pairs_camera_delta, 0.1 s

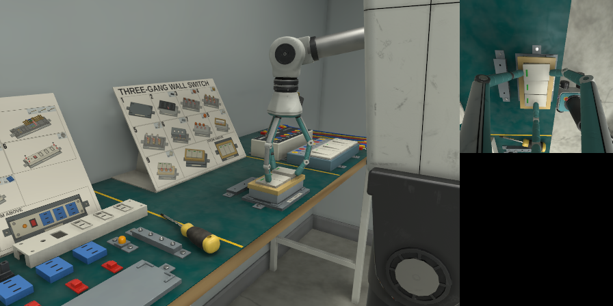R 134 45 934, -1 96 27, 43 24 -87, 83, tips 0 -38 200, 34 19 200, -58 32 200. Base. Camera 359, 1 -96 -27

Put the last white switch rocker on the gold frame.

position x=+0 y=-2 z=-1 rotation rx=+0.2 ry=+0.1 rz=-0.1 grip=-13 thumb thumb_x=+0 thumb_y=+5 thumb_z=-1 index index_x=-7 index_y=-4 index_z=-1 middle middle_x=-3 middle_y=+4 middle_z=+0 | base forward=+0 left=+0 turn_left=+0.0
